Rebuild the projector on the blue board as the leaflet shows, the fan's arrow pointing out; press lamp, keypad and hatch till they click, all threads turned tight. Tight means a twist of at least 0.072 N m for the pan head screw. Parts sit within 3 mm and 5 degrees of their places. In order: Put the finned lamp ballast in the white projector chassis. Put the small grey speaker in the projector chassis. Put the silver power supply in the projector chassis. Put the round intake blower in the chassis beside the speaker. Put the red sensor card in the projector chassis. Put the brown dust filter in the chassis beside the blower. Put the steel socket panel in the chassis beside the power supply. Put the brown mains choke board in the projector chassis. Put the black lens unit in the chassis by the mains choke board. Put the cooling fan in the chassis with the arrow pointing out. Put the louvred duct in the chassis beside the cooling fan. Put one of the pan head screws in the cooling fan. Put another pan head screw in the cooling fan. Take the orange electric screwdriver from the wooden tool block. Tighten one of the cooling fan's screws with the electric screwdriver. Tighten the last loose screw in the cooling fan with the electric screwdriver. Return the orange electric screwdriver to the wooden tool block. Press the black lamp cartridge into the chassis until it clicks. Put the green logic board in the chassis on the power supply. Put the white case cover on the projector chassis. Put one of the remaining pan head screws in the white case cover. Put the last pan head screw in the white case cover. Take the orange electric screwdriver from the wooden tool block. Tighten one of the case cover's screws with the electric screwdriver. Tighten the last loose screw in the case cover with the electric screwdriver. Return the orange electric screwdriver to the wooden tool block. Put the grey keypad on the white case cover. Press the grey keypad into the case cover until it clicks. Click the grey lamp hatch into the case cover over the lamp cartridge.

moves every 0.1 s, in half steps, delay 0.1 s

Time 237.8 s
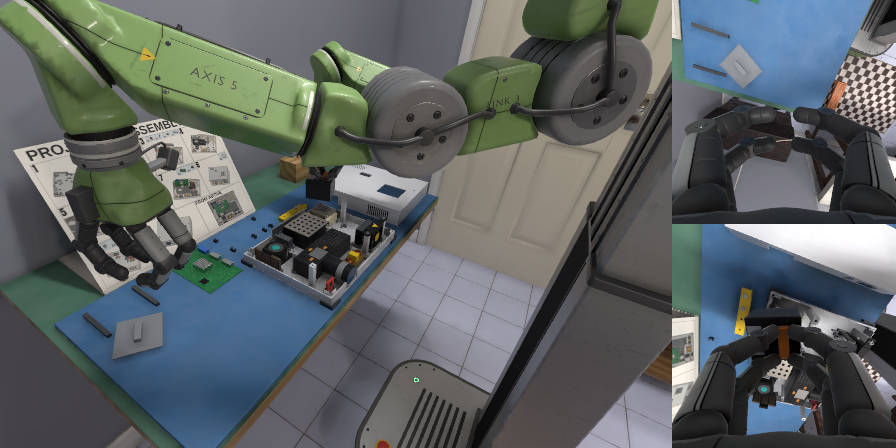C532 R501585445499600500600501499006t519489646i518511646m482511646r482489646e576533430 L444570329501600500596500471016t518516631i518484631m482484630r482516630e519521338

R540496462501418497500
R540500462500420500500
R540502462500420500500
R541504464499422498500
R535514470499432498500
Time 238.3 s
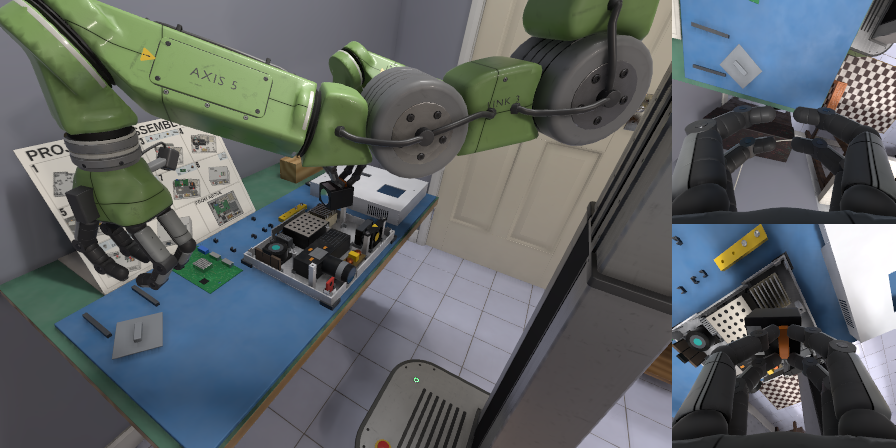C532 R511585435500600501574500568006t519489646i518511646m482511646r482489646e587533426 L444570329501600500596500471016t518516631i518484631m482484630r482516630e519521338

R527528475500448500500e527502494
R517544486500470500500e517508496
R508554495498488501500e509512499
R504546499498496501500e503512501
R503528501e500508500
